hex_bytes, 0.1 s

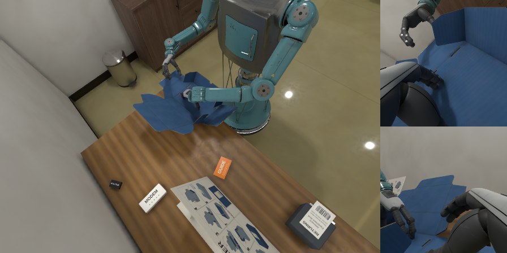R -219 894 832, 44 48 -76, -63 -44 -65, 66, tips 15 8 125, 21 89 125, 4 89 126. L -125 945 655, -2 100 1, 65 2 -76, 96, tips 16 9 122, 22 -106 124, 4 -106 125. Base. Camera 960, -12 88 46, 99 14 0

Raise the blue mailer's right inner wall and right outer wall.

7F77D177584176B78E4A28017DF80A80080080080080F7F3800800800800800800000800800800800800800800800800800800800
